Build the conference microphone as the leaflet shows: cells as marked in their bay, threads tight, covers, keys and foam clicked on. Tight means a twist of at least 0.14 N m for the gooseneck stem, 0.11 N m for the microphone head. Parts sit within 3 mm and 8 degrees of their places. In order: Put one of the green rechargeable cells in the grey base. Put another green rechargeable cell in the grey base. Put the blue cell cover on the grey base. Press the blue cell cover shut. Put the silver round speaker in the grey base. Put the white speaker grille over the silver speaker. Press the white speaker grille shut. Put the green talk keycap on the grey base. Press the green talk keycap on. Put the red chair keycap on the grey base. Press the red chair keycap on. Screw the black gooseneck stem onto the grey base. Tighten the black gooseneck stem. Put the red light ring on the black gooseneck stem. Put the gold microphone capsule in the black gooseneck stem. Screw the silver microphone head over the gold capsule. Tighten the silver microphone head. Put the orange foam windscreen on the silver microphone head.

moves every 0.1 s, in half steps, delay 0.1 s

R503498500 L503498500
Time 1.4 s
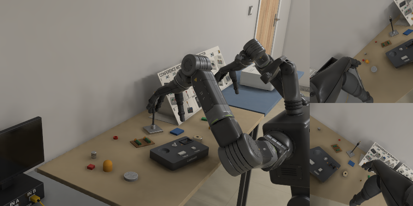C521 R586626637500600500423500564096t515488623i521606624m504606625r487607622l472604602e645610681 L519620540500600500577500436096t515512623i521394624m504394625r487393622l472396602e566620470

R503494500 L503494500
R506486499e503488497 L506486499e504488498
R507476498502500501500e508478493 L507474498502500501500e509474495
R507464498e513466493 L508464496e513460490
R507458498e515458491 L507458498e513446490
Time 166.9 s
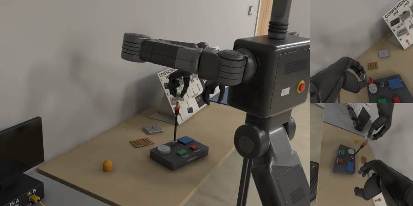C521 R576645643500600500404500471040t515519624i524574625m506574626r490540566l479539559e667580684 L533628616500600499584499445013t516468624i524438625m506441626r490457556l478458551e488568561

L496512492506500505500
L499518492
L499518494
L501518498
L501518498
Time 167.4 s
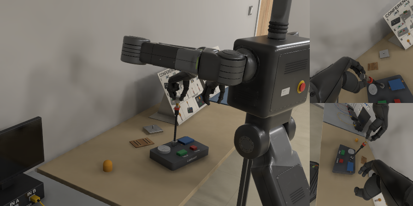C521 R576645643500600500404500471040t515519624i524574625m506574626r490540566l479539559e667580684 L532632616498600502584503446013t515468624i524439625m506441626r490457556l478458551e487571561

L501520498
L500518497
L500510497
hold
hold
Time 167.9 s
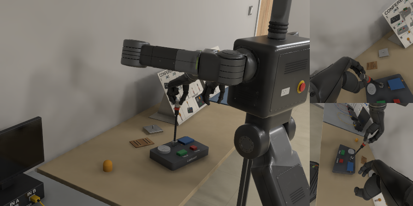C521 R576645643500600500404500471040t515519624i524574625m506574626r490540566l479539559e667580684 L532636616498600502584503445013t515468624i524438625m506441626r490457556l478458551e487573562

hold
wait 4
L500498497500524500500e493484477
L500500497500554500500
L498500496500582500500
L498500496500600500500e475484378
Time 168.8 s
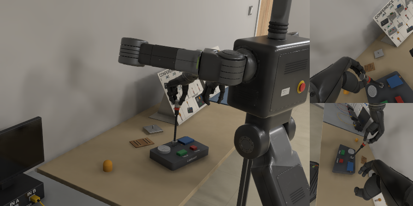C521 R576645643500600500404500471040t515519624i524574625m506574626r490540566l479539559e667580684 L532636616499600502569502427013t515468624i524438625m505441626r490457556l478458551e486571557

L498500496500606500500
L500500497501606498500e494470398
L500500497501594498500e501460432
L500500497501576498500
L501500496501568498500e509452492
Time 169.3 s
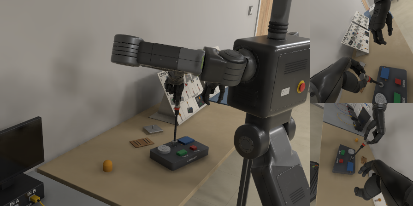C521 R575645643500600500404500471040t515519624i524574625m506574626r490540566l479539559e667580684 L532636616500600502484502401013t515467624i524438625m505441626r490457556l478458551e483562531

L500500497500562497500
L500500497500556500500e506476512
L500500497500552500500e496518502
L500500497500552500500e492550501
L500500497498558499500e489568501
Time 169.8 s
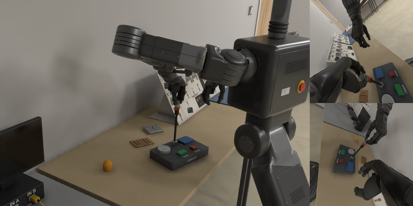C521 R576645643500600500404500471040t515519624i524574625m506574626r490540566l479539559e667580684 L531636616502600502439503421013t515467624i524438625m505440626r490457556l478458551e483561532

L500500497498572499500e492574522
L501500498500590500500
L501500498500602500500t499485495i498510497m500510495
L501500498500610500500e510524593
L501500498500612500500
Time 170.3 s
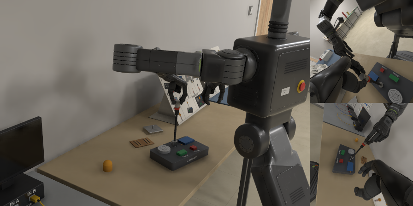C521 R575645643500600500404500471040t515519624i524574625m506574626r490540566l479539559e667580684 L531636616503600500401503486013t514467624i523438625m505440626r490457556l478458551e483574545

L501500498500610500500e524508601
L503498497500610500500
L503498497499612502500e538488602
L503500497499610502500e541480592
L503498497499612502500
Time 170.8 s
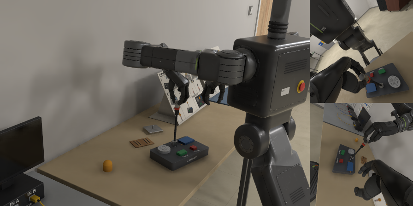C521 R575645643500600500404500471040t515519624i524574625m506574626r490540566l479539559e667580684 L532637616502600498425503566013t514468624i523439625m505441625r490457556l478458551e488574564

L503498497500610500500e542486572
L503500497500610500500e542466562
L503498497502612501500e543440552
L503498497502610501500e540440543
L501498496499594502500
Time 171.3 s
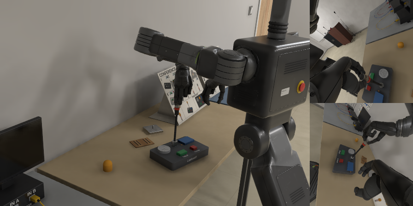C521 R576645643500600500404500471040t515519624i524574625m506574626r490540566l479539559e667580684 L532637616499600497511503599013t514468624i523439625m505441625r490457556l478458551e499566581

L501498496500578500500t501486496i499507498m500507497
L501500496500548500500t500495499i500503499m500503499
L501498496500524500500t500501500i500499500m500499500
Lt499501500
Lt499501500i500498500m500498500
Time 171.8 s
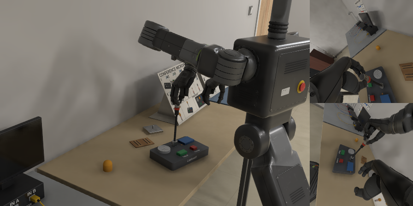C521 R576645643500600500404500471040t515519624i524574625m506574626r490540566l479539559e667580684 L532636616498600497556504583016t515470625i523438625m505440625r490457556l478458551e503561585

Lt499502500i500498500m500497500
L500500497t499505500i500495500m500494500r500500501l500500501
Lt500507500i500494500m500492500r500500503l500502504
Lt501504500r500501503l501503504
Lm501496500r500502506l501501503
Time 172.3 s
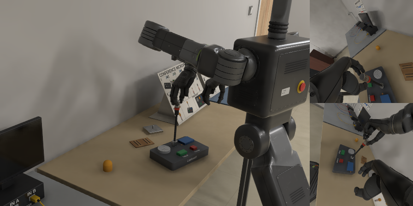C521 R576645643500600500404500471040t515519624i524574625m506574626r490540566l479539559e667580684 L532637616498600497556504583029t514476625i523431625m506432625r490458558l478459553e503561585

Lr500501504l501502503
Lr500500504l501502503
Lr500500502l501501503
Lr500500502
Lr500500502
Ll500499501
L498498499503488500500r500501501
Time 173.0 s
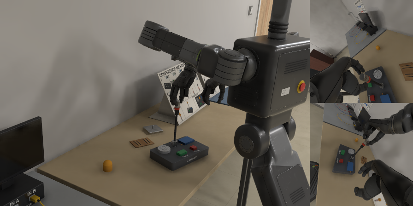C521 R576645643500600500404500471040t515519624i524574625m506574626r490540566l479539559e667580684 L532637616498600497556504583032t515477625i523430625m506429625r490459565l479462559e503561585

L497498500505462497500e490504490
L496498499508430496500
L497498497505402497500e477512474
L498500496501388498500
L500498497500380500500e467514455
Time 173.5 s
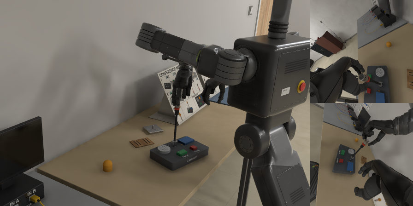C521 R576645643500600500404500471040t515519624i524574625m506574626r490540566l479539559e667580684 L532637617500600501516499599032t515477625i523430625m506429625r490460566l479461559e500563582

L501498496500378500500
L500498497500380500500e458508431
L498500496501378498500e457502417
L498498496503378500500
L499498494503380500500e464494402
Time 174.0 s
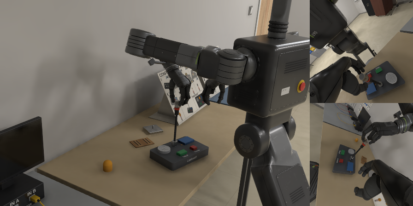C521 R576645643500600500404500471040t515519624i524574625m506574626r490540566l479539559e667580684 L532637617499600500422499563032t515477625i523430625m506429625r490460566l479461559e490566567

L501496496501380498500
L501498496501378498500e479476398
L500498497502382501500
L501496498502396501500
L504496498503420500500e505452458
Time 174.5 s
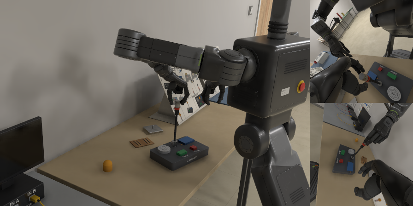C521 R575645643500600500404500471040t515519624i524574625m506574626r490540566l479539559e667580684 L531637616499600499411498455032t515477625i523430625m506429625r490460566l479461559e484559540

L504496498503442500500
L504498498502452501500
L503498500500454500500e525426517
L501498498500456500500
L503498497500462500500e530434527
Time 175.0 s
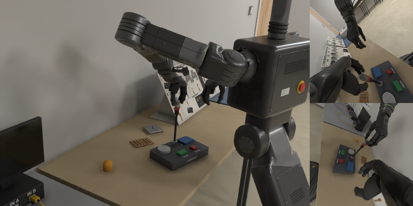C521 R575645643500600500404500471040t515519624i524574625m506574626r490540566l479539559e667580684 L532637616499600499440499420032t515477625i523430625m506429625r490460566l479461559e487547539

L504498495500468500500
L503498497500468500500
L498498499500468500500e471562466
L498498499501468498500e471570466
L498498499500470500500e477562474
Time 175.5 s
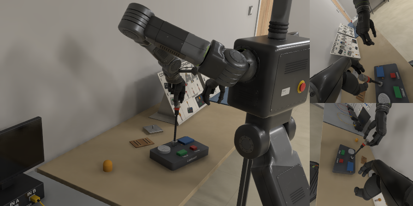C521 R576645643500600500404500471040t515519624i524574625m506574626r490540566l479539559e667580684 L532637616500600499466499406032t515477625i523430625m506429625r490460566l479461559e488545539

L500498500500470500500
L500500500500462500500e488556493
L503498500502438501500
L501498498500412500500
L503498500502392501500
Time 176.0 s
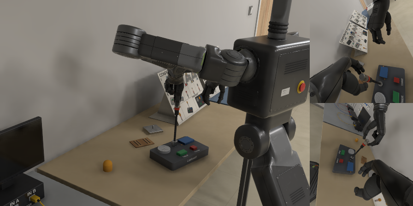C521 R576645643500600500404500471040t515519624i524574625m506574626r490540566l479539559e667580684 L532637616500600499509499400032t515477625i523430625m506429625r490460566l479461559e483562539

L502498501500384500500e517522616
L502498501499380502500
L502498501499380502500e541522631
L504500498499380502500e551494622
L504500498499380502500t500497500i500501500m500502500e562460611
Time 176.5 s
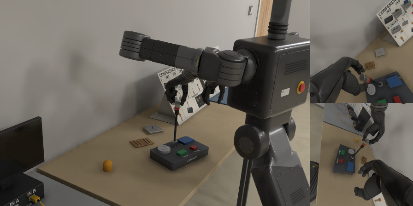C521 R576645643500600500404500471040t515519624i524574625m506574626r490540566l479539559e667579684 L532637616502600501589499455032t515477625i523430625m506429625r490460566l479461559e490566568

L501498498497392503500t500494500i500505500m500505500e564438590
L501498498496412502500m500505500e557438563
L501496496497446500500t500495500i500505500m500505500e535456533
Lt500495500i500505500m500505500
L498498496500494500500t500495500i500505500m500505500
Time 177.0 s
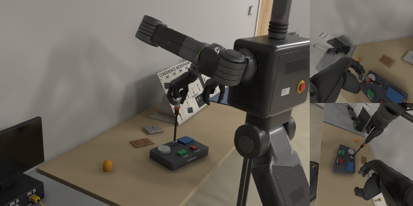C521 R576645643500600500404500471040t515519624i524574625m506574626r490540566l479539559e667580684 L532637616500600500596500526019t515470625i523436625m506436626r490460566l479461559e501555581

Lt500500499i500505500m500501500
Lt500492497i500502499m500503498
Lt501483495i499505498m499506497r500500497l500500498
Lt502481494i499506497m499508496
L501498496500510500500t501485495m500507497r500500497l501500497
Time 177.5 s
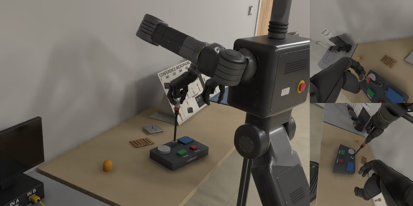C521 R576645643500600500404500471040t515519624i524574625m506574626r490540566l479539559e667580684 L532637617500600500596500527014t515468624i524439625m506438625r490460564l479461558e501555581

L498498496500534500500r500500497
L498498496500562500500r500500497l501499498
L498498496500590500500t501485495r500500497l500500498e478474457
L498498496500606500500t501482494i499507498m499508497r500500497l500500498
L498498496500612500500t501480493m499509496l500500498e461476420
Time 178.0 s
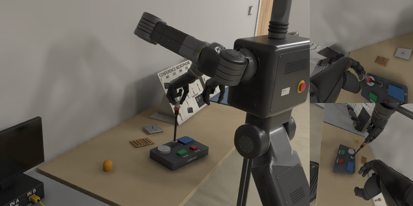C521 R576645643500600500404500471040t515519624i524574625m506574626r490540566l479539559e667580684 L532637616500600500598499480014t516468624i524439625m507438625r490460560l479460554e497551573

L498498496500614500500t501479493i498508498r500499498l500499498
L500498497501614498500r500499498
L497498497501612498500l500499499e454512371
L497498497501612498500i499509497r500499499l500499499
L497498497503606500500e489486409
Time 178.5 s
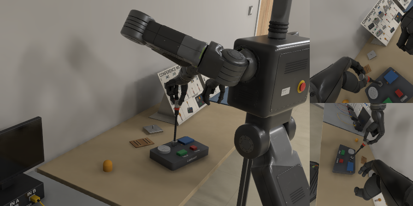C521 R576645643500600500404500471040t515519624i524574625m506574626r490540566l479539559e667580684 L532637616500600499538498407013t516467624i523439625m506438625r490459557l478459552e487550546

L498498499503584500500
L499498502500566500500t500481493r499499499
L499498502498556499500
L498498499498552499500e525450517
L498498499501544498500e514472508
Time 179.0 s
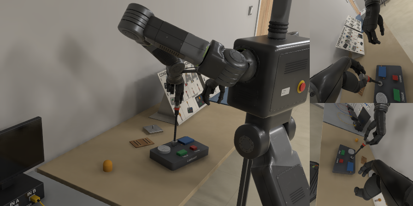C521 R576645643500600500404500471040t515519624i524574625m506574626r490540566l479539559e667580684 L532637616500600499472498404013t516466624i524439625m506438625r490458556l478459551e491539543

L499498502501534498500e502494501
L497498500502532501500e493514497
L499498502502532501500
L500498500500532500500
L500498500500532500500e471574472
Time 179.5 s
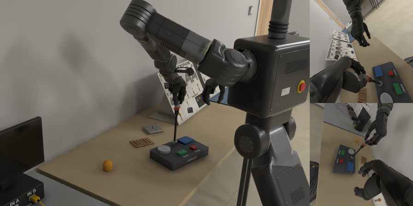C521 R576644643500600500404500471040t515519624i524574625m506574626r490540566l479539559e667579684 L532637616499600499447499415013t516467624i524439625m506438625r490458556l478459551e489542542

L499498502500536500500e475578480
L500498500500556500500e476598491
L500498500500578500500e481600511
L500498500500596500500
L502498501500608500500
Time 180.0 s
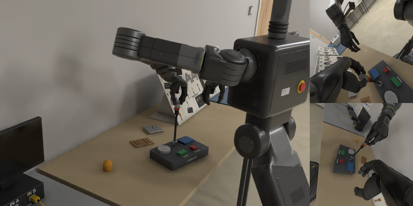C521 R575645643500600500404500471040t515519624i524574625m506574626r490540566l479539559e667580684 L532637616499600499413499451013t516467624i524439625m506438625r490458556l478459551e483566540

L502498501500612500500e512526587
L502498501500614500500t499481493i497510496r500499500
L503498500500614500500e528508599
L503498500499614502500
L503498500499614502500e540492594
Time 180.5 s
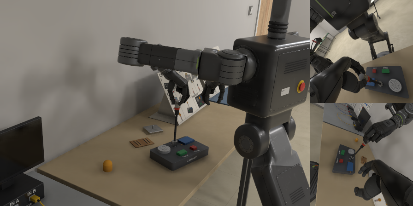C521 R575645643500600500404500471040t515519624i524574625m506574626r490540566l479539559e667580684 L531637616500600501406500535013t515467624i523439625m506438625r490457556l478459551e486570558

L503498500499614502500e544478586
L503498500500616503500
L504498498500616503500e540486562
L504498498500616503500
L503498497500614503500e533476542
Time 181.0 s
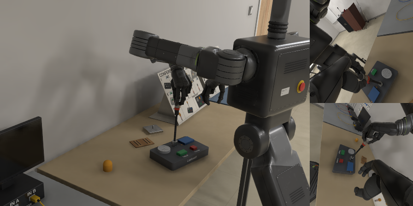C521 R575645643500600500404500471040t515519624i524574625m506574626r490540566l479539559e667580684 L532637617501600501487499599013t515467624i523439625m506438625r490457556l478459551e497567579

L503498497500604503500e532456533
L503498497500586503500t499482493i499509497m500509497
L501498496500558503500t499491498i499504499m500504499e514476511
L501498496500532503500t500501500i499500500m500500499
L500498497500514503500t500501500i499499500m500499500
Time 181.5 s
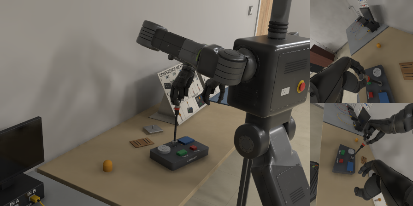C521 R576645643500600500404500471040t515519624i524574625m506574626r490540566l479539559e667580684 L532637617501600501556499583015t515468624i524439625m506438625r490457556l478459551e502560583

L500498497t500501500i500499500m500498500
Lt499501500i500498500m500498500
Lt499503500i500497500m500497500
Lt499508500i500493500m500494500r500501504l500501503
Lt500507500
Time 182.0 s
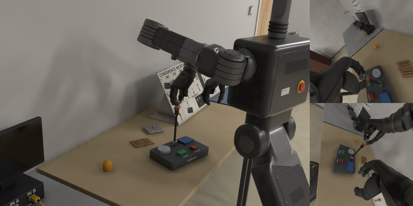C521 R576645643500600500404500471040t515519624i524574625m506574626r490540566l479539559e667580684 L532637616500600500559500581020t515471624i523436625m506435625r490457556l478459551e502560584

Lt500504500r500503504l501503504
L500498497500492500500r500501505l501501504
L501496496500468500500r500501505l501500504
L499496494498440499500r500499503
L499498494501410498500r500500502l500500502e486514486
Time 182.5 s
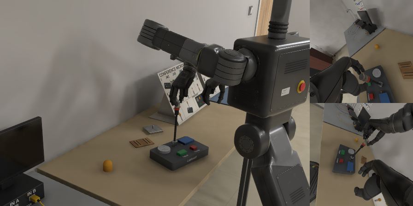C521 R576645643500600500404500471040t515519624i524574625m506574626r490540566l479539559e667580684 L532637616500600500547500588032t515477624i523430625m506430625r490460564l479461558e501561583

L498500496501390498500
L498498496500380500500e468514459
L498498496500378500500
L498498496500378500500e459508433
L498498496501380498500
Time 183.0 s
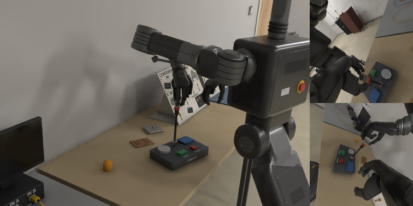C521 R576645643500600500404500471040t515519624i524574625m506574626r490540566l479539559e667580684 L532637616499600500453500588032t515477624i523430625m506430625r490460566l478461559e493565572

L499498494501382498500e457498409
L501498496501380498500
L500498497503378500500e467488397
L500498497503378500500
L501498496502380501500e485468403
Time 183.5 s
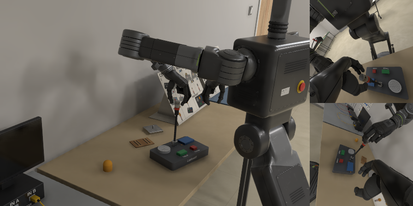C521 R575645643500600500404500471040t515519624i524574625m506574626r490540566l479539559e667580684 L531637616499600500400499503032t515477624i523430625m506430625r490460566l478461559e484563549

L503498497503386500500e497454423
L504496498503412500500
L504496498503434500500
L504496498501448498500e515444494
L501498498500452500500
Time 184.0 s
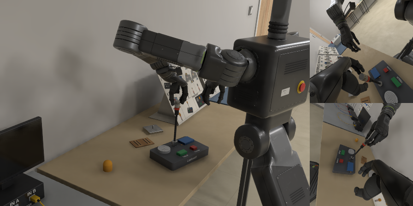C521 R576645643500600500404500471040t515519624i524574625m506574626r490540566l479539559e667580684 L532637616499600500425499434032t515477624i523430625m506430625r490460566l478461559e485554538

L501498498500454500500e538410533
L501498498500460500500e530436527
L503498497500466500500e509480505
L503498497500470500500
L501498498500470500500
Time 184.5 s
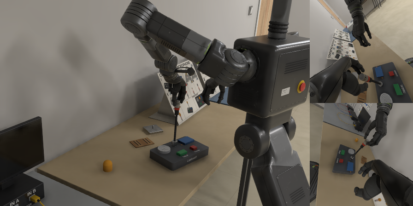C521 R576645643500600500404500471040t515519624i524574625m506574626r490540566l479539559e667580684 L532637616500600499456499410032t515477624i523430625m506430625r490460566l478461559e489541541

L498498499500470500500e472566467
L498498499502470501500
L498498499502470501500e482560478
L500498500500466500500e486558486
L503500500500444500500e484570500
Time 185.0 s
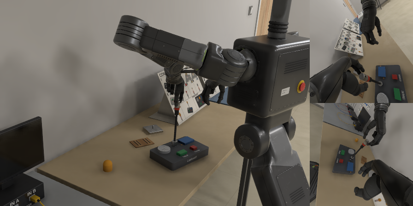C521 R575645643500600500404500471040t515519624i524574625m506574626r490540566l479539559e667580684 L532637616500600500478500402032t515477624i523430625m506430625r490460566l478461559e485553535

L501500498500416500500
L501498498502396501500
L502498501502384501500e514524617
L503498503500382500500e527514632
L503498503499378502500e543506642
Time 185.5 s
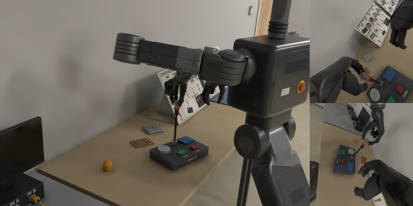C521 R575645643500600500404500471040t515519624i524574625m506574626r490540566l479539559e667579684 L532637615500600500549500413032t515477624i523430625m506430625r490460566l478461559e484566547

L503500500497378500500e556494632
L504496498499380502500t500499500e564460618
L503498497497392503500t500495500i500505500m500504500e561442593
L500496497497408503500t500495500e551448567
L500500497497438500500t500495500i500505500m500504500e534468538
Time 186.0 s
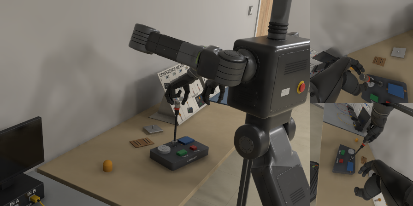C521 R576644643500600500404500471040t515519624i524574625m506574626r490540566l479539559e667580684 L532637616501600501600500496030t515475624i523431625m506431625r490460566l478461559e496561576

L500498497498470499500t500495500i500505500m501504500
Lt500496500i500505500m501504500
L501496496500500500500t500496500i500505500m500504500
L500498497t500500499i500501500m500504501
Lm500504500
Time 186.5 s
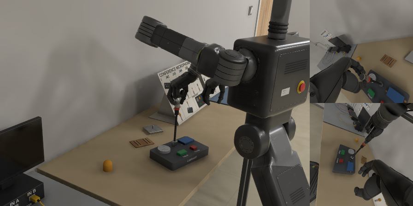C521 R576645643500600500404500471040t515519624i524574625m506574626r490540566l479539559e667580684 L532637616500600500597500525017t515470625i524438626m507437625r490460566l478461559e500557581

Lt500498499i500503499m500500499
L500498497500506500500t501489498i499506498m500502498r500500499l500500499
L501498496500530500500t501484496i499508497m499505497r500500497l501500497
L501498496500558500500t501483495i499509497m499507497
L500498497500588500500r500500497l501499497e478476460
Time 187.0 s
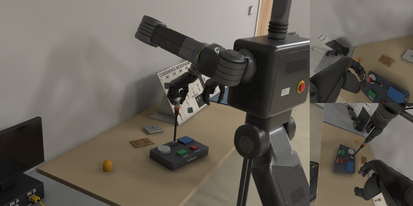C521 R576645643500600500404500471040t515519624i524574625m506574626r490540566l479539559e667580684 L532637616500600499599500511014t515468624i524439625m506439624r490460564l479461557e500556580

L498498496500606500500r500500497
L498498496501616498500t502482494i498510497m500507497l500500498e462470413
L500498497501616498500t502480493i498511497m500508497r500500497l500500498
L500498497500618500500t502479493m500509497l500500498e457482381
L500498497500618500500i497511496r500499497l500499498e465486380
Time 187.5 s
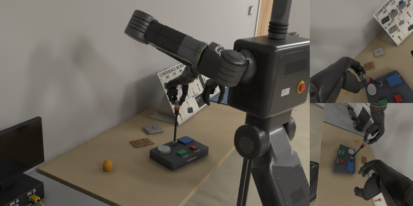C521 R576645643500600500404500471040t515519624i524574625m506574626r490540566l479539559e667580684 L532637616500600499560499420013t515467624i525439626m506440625r490460559l479460553e490550557

L500498497501618498500l500499498e479478388
L501498496501612498500i497512496r500499498
L500498497501582498500
L500498497501552498500e516464493
L501498498500534497500r500499499l500499499
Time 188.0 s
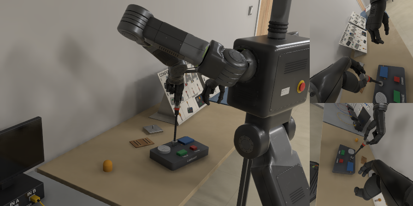C521 R575645643500600500404500471040t515519624i524574625m506574626r490540566l479539559e667580684 L532637616499600500487500401013t516467624i523438626m506439625r490459557l478459552e488544541

L500498497498530499500e515470510
L500500497498532499500e506484502
L501500496500532500500e501498498
L501498496500532500500e498502499
L500498497500532500500e496508499
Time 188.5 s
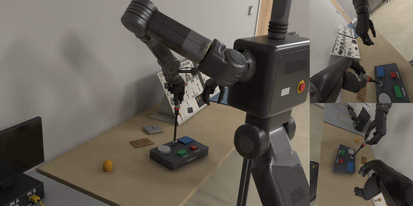C521 R575645643500600500404500471040t515519624i524574625m506574626r490540566l479539559e667580684 L532637616499600500460500408013t516467624i523438626m506439625r490458556l478458551e491539542

L501500498500530500500
L501500498500530500500
L501498496500532500500
L501498496500532500500e474572474
L501498496500532500500
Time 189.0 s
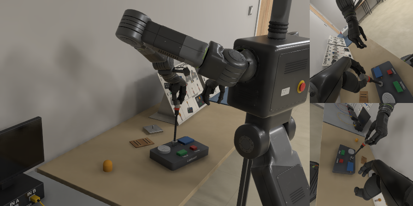C521 R575645643500600500404500471040t515519624i524574625m506574626r490540566l479539559e667580684 L532637616500600500437500422013t516467624i523439626m506439625r490458556l478458551e487548539

L501498496500530500500t500480493m500509495r499499500e486556492
L503500497500540500500e487560500
L500500497499568502500
L500498497500596500500
L501498498500614500500
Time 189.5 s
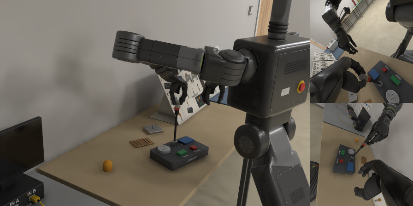C521 R576645643500600500404500471040t515519624i524574625m506574626r490540566l479539559e667580684 L532637616499600500411499455013t513467624i523439626m506438625r490457556l478458551e483563538

L501498498500616500500
L501498498500618500500t504480493e524514601
L503498497500618500500
L503498497499618502500e536500598
L501498496499618502500e541486589
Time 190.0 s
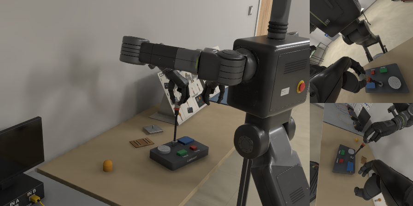C521 R575645643500600500404500471040t515519624i524574625m506574626r490540566l479539559e667580684 L532637616501600501415500552013t514467624i523439626m506439624r490457556l478458551e487570560

L501498496499618502500e545476582
L501498496500616503500
L501498496500618503500e537484556
L501498496500614503500
L498498496499600502500e526476531
